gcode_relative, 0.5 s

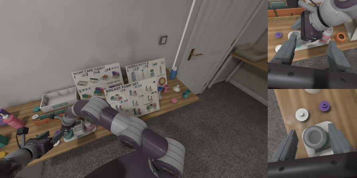R 469 297 104, 11 57 -81, 98 -17 1, 64. L 370 269 253, 72 -27 -64, -34 -94 1, 64. Base. Camera 17 -28 803, 65 -27 -71, -38 -93 0

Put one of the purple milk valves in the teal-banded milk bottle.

T1 G91 G1 X-3.4 Y-21.5 Z45.0 A-0.1 B0.1 C-0.5 S64.5
T2 G91 G1 X-0.1 Y-0.3 Z0.1
